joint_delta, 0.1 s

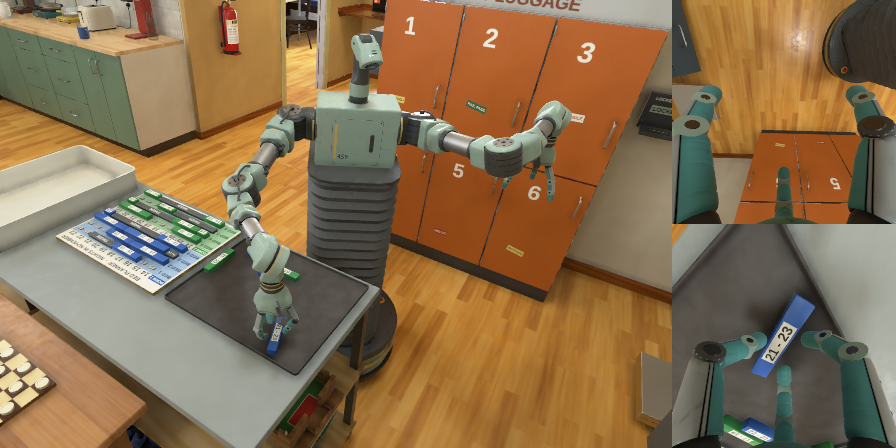R joints 76 23 -78 54 -137 105 -86, 638 -220 37, 0 0 -100, -13 -99 0, 46, tips 0 -31 146, 27 15 147, -26 16 146. L joints 99 22 72 114 33 125 87, 182 582 256, 0 0 -100, 0 -100 0, 142, tips 0 82 147, 71 -41 147, -71 -41 147. Torso joints 355. Base. Camera 1407 -108 904, -83 4 -56, 1 100 6

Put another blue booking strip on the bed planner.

R488492502483503485494477t500512500i489494500m510494500 B500500500
